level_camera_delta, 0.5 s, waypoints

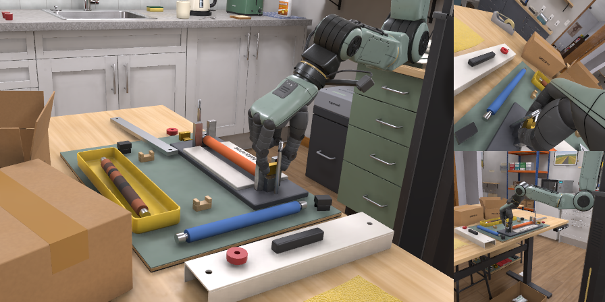R 108 345 842, -4 100 7, -85 0 -53, 11, tips 21 36 148, 21 77 150, 8 54 76, -13 51 68. Base. Camera 421, 2 36 93, 100 -5 0

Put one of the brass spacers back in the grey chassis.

R500508501499500500489t502519494i503482494m500499501r500500500 B500500500
